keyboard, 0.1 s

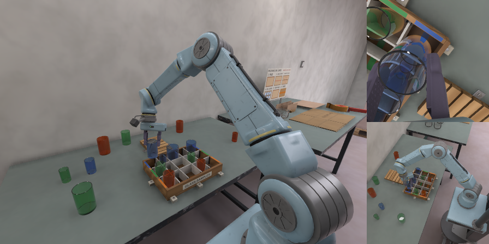R -152 330 621, -5 94 -34, -99 0 16, 45. Base. Camera 476, 0 35 94, 100 -1 0

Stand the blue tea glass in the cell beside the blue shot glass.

> f3 w1 x9
